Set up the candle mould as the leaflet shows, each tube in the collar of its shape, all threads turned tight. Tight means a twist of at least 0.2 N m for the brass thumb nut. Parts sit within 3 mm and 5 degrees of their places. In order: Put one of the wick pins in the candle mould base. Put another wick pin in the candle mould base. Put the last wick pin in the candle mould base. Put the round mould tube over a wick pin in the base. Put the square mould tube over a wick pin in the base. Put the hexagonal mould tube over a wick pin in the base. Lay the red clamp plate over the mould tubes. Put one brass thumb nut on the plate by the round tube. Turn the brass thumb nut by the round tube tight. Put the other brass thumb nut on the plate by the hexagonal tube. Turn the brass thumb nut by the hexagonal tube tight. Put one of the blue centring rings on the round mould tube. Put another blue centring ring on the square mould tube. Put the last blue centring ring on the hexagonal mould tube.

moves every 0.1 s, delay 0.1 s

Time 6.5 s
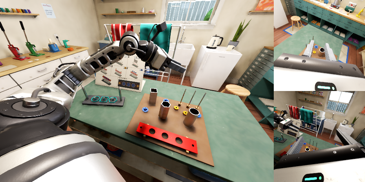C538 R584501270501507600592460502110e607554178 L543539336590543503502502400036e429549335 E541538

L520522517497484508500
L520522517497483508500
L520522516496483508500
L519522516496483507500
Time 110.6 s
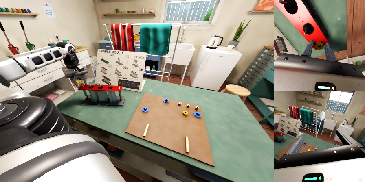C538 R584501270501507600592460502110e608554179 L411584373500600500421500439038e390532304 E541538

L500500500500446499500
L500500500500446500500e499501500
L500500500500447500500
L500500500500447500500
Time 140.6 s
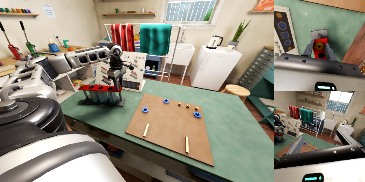C538 R584501270501507600592460502110e607554178 L470584368499600500464500407038e411535328 E541538

L500500500500446500500
L500500500500446500500e500498501
L500500500500446500500
L500500500501447500500
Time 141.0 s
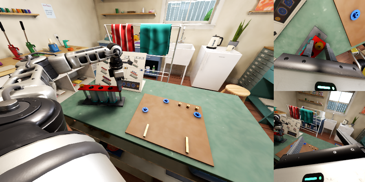C538 R584501270501507600592460502110e607554177 L470584368499600500544500410038e411535328 E541538

L500500500501447500500
L500500500500446500500
L500500500500446500500
L500500500500446500500
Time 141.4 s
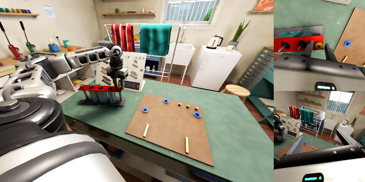C538 R584502270501507600592460502110e607555177 L470584368500600500592501461038e411535327 E541538

L500500500500446500500
L500500500500447500500
L500500500500447500500
Re501500500 L500500500500446500500e499496500
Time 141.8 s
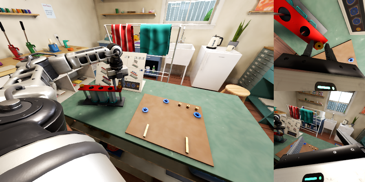C538 R584502270501507600592460502110e607555177 L470584368500600500586500550038e411536328 E541538

L500500500501446500500
L500499500501446500500
L500501500500447500500
L500500500500450500500
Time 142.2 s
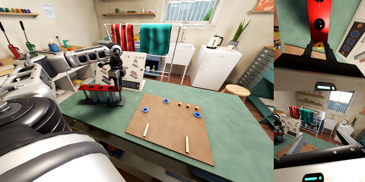C538 R584501270501507600592460502110e607554177 L470583368500600500522500598038e411534327 E541538

L500500500500469500500
L500500500500490500500
hold
hold
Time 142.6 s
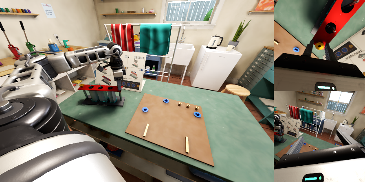C538 R584501270501507600592460502110e607554177 L470584368499600500474500597038e411534327 E541538

L500500500500500500462
hold
hold
hold
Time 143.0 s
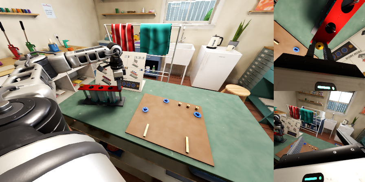C538 R584501270501507600592460502110e607554177 L470584368499600500474500597026e411534327 E541538

L500500500500512500500
L500500500500534500500
L500500500500549500500
L500500500500553500500
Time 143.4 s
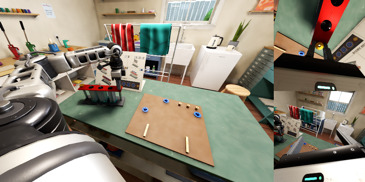C538 R584501270501507600592460502110e607554177 L470584368499600500508500600026e411534327 E541538

L500500500499554500500
L500500500499554500500
L500500500500554500500
L500500500500554500500
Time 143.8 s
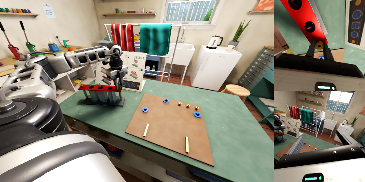C538 R584501270501507600592460502110e607554177 L470584368500600500572500570026e411535327 E541538

L500500500500554500500
L501500500500554500500
L501500500500553501500
L501500500500553500500
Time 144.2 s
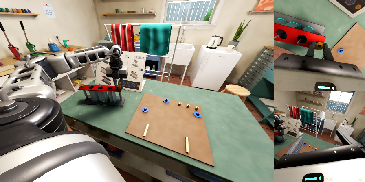C538 R584501270501507600591460502110e608554177 L470584368500600500599500485026e411535327 E541538

L501500500500554500500e501498501
L501500500500554501500
L501500500500554500500
L501500500500554500500
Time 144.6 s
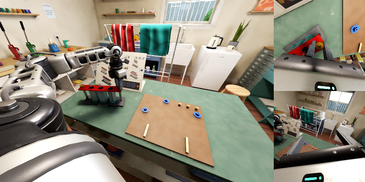C538 R584501270501507600591460502110e607554177 L470584368500600500556500417026e411535327 E541538

L501500500500554500500
L501500500500554500500
L501500500500554500500
L501500500499554500500
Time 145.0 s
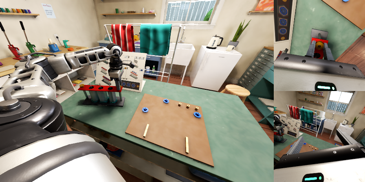C538 R584501270501507600591460502110e607554177 L470584368500600500477500403026e411535327 E541538

L501500500500554500500
Re500499500 L501500500500554500500e500497500
L501500499500554501500
L501500499500554500500
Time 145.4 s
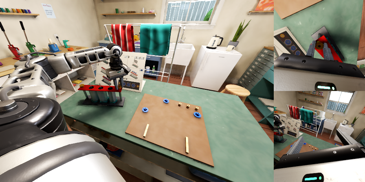C538 R584501270501507600591460502110e607554177 L470584368500600500419500442026e411535327 E541538

L501500499499554500500
L501500499499553501500
L501500499499554500500
L501500499500554500500
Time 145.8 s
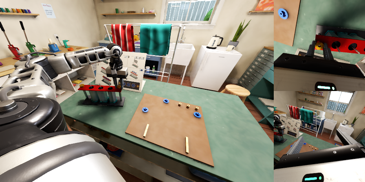C538 R584501270501507600591460502110e607554177 L470584368500600500405500530026e411535327 E541538

L501500499500541500500
L501500499500520500500
hold
hold
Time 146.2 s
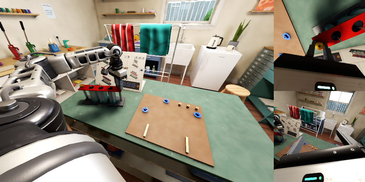C538 R584501270501507600591460502110e607554177 L470584368500600500430500571026e411535327 E541538

L500500500500500500512
hold
L500500500500495501500
L500500500500476500500
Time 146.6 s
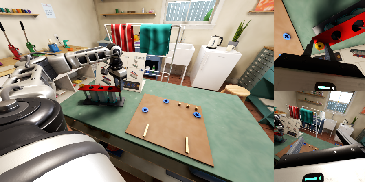C538 R584501270501507600592460502110e607554177 L470584368500600500429500571038e411535327 E541538

L500500500500457500500
L500500500500448500500
L500500500500446500500
L499500500500446500500
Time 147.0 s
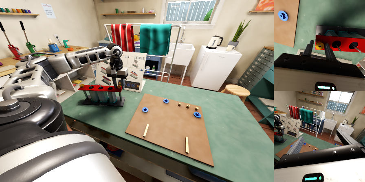C538 R584501270501507600592460502110e607554177 L471584368500600500401500514038e411535328 E541538

L500500500500447500500
Re500499500 L500500500500447500500e499496500
L500500500500446500500
L500499500501446500500
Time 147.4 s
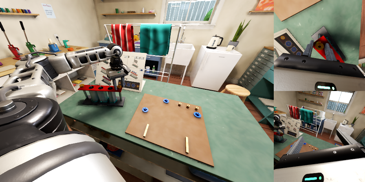C538 R584501270501507600591460502110e607554177 L470584368499600500416499445038e411535328 E541538

L500501500501446500500
L500500500500446500500
L500500500500447500500
L500500500501447500500
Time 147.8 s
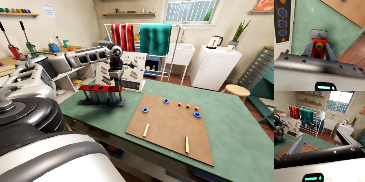C538 R584501270501507600592460502110e607554177 L470584368499600500494500400038e411535328 E541538

L500500500501446500500
L500500500500446499500
L500500500500446499500
L499500500500446500500
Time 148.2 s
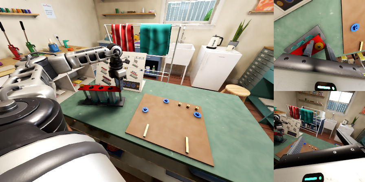C538 R584501270501507600592460502110e607554177 L470584368500600500569500428038e411535327 E541538

L500500500500447500500
L500500500500447500500
L500500500500446500500
L500500500500446500500
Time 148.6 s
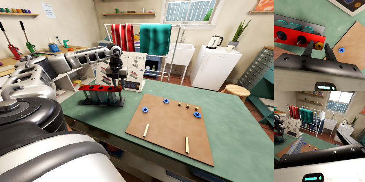C538 R584501270501507600592460502110e607554177 L470584368500600500600500501038e411535327 E541538

L500500500500447500500
Re500499500 L500500500500447501500e501497501
L500500500500446501500
L501499500501446500500
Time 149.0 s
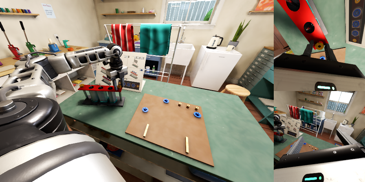C538 R584501270501507600591460502110e607554177 L470584368499600500575501566038e411535327 E541538

L500501500500446500500
L500500500500446499500
L500500500500450500500
L500500500500469500500
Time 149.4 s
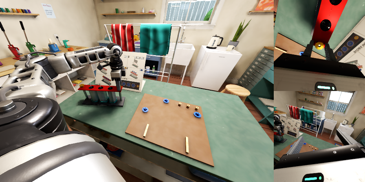C538 R584501270501507600592460502110e607554177 L470584368500600500492500600038e411535327 E541538

L500500500
hold
hold
L500500500500500500462
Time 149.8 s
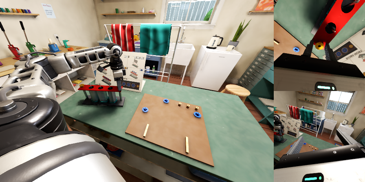C538 R584501270501507600592460502110e607554177 L470584368500600500474500597038e411535327 E541538

hold
hold
hold
L500500500500504500500
L500500500500523500500
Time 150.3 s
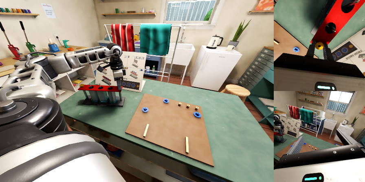C538 R584501270501507600592460502110e607554177 L470584368500600500474500597026e411535327 E541538

L500500500500543500500
L500500500500552500500
L500500500500554500500
L500500500500554500500
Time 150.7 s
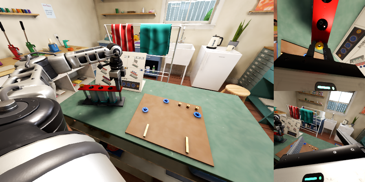C538 R584501270501507600592460502110e607554177 L470584368500600500528500596026e411535327 E541538

L500500500500553500500
L500500500500553500500
L500500500500554501500
L500500500500554501500e500497501
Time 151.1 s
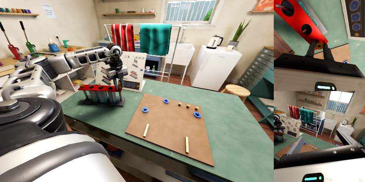C538 R584501270501507600592460502110e607554177 L470584368500600500589500545026e411535327 E541538

Re500502503 L500500500500554500500
L500500500500554500500
L501500500500554501500
L501500500500554500500
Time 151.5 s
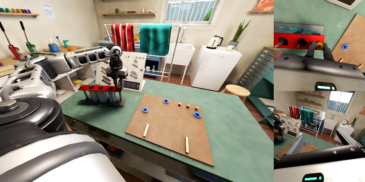C538 R584501270501507600592460502110e607554178 L470584368500600500597500474026e411535327 E541538

L501500500500554500500
L501500500500553500500
L501500500500553500500e500497501
L501500500500554501500
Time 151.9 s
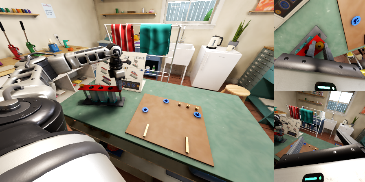C538 R584501270501507600592460502110e607554178 L470584368500600500538500407026e411535327 E541538

L501500500500554501500
L501500500499554500500
L501500500499554500500
L501500500500554500500
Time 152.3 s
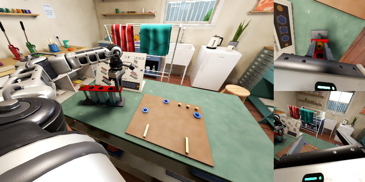C538 R584502270501507600591460502110e607555177 L470585368500600500458500409026e411535327 E541538

L501500500499554500500
L501500500499554500500
L501500500500554500500
L501500500500553500500
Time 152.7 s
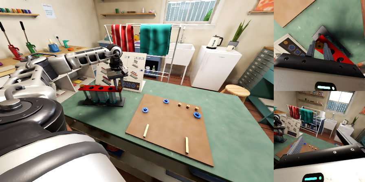C538 R584502270501507600591460502110e607555177 L470585368500600500405500469026e411536327 E541538

L501500500500553500500
L500500500500554500500
L500500500500550501500
L500500500500531501500
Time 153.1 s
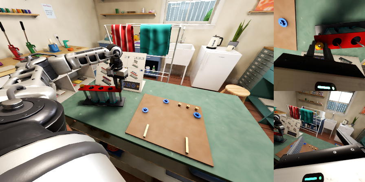C538 R584502270501507600591460502110e607555177 L470585368500600500413500549026e411536327 E541538

L500500500500511500500
hold
hold
L500500500500500500512
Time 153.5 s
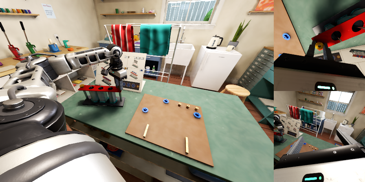C538 R584502270501507600592460502110e607555177 L470585368500600500430500571026e411536327 E541538

hold
hold
hold
L500500500500496500500
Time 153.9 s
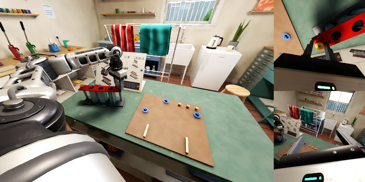C538 R584502270501507600592460502110e607555177 L470585368500600500430500571038e411536327 E541538

L500500500500477500500
L500500500500457500500
L500500500500448500500
L500500500500446500500
